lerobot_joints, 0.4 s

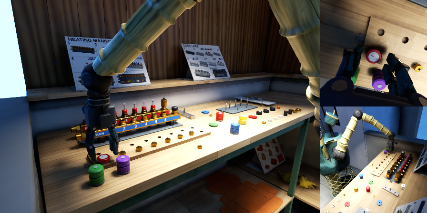R joints 145 -12 -15 98 24 -52 30, 769 -254 935, 0 0 -100, -78 -62 0, 58. Torso joints 493. Base. Camera 555 281 1218, 6 -97 -25, -100 -6 0
{"j1.pos": 144.7, "j2.pos": -12.0, "j3.pos": -15.3, "j4.pos": 98.1, "j5.pos": 23.7, "j6.pos": -51.7, "j7.pos": 30.4, "grip.pos": 52, "t1.pos": 493.3, "forward.pos": 0.0, "left.pos": 0.0, "turn_left.pos": 0.0}

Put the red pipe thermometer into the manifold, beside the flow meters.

{"j1.pos": 143.6, "j2.pos": -11.7, "j3.pos": -15.1, "j4.pos": 98.4, "j5.pos": 23.9, "j6.pos": -50.3, "j7.pos": 30.2, "grip.pos": 47, "t1.pos": 493.3, "forward.pos": 0.0, "left.pos": 0.0, "turn_left.pos": 0.0}
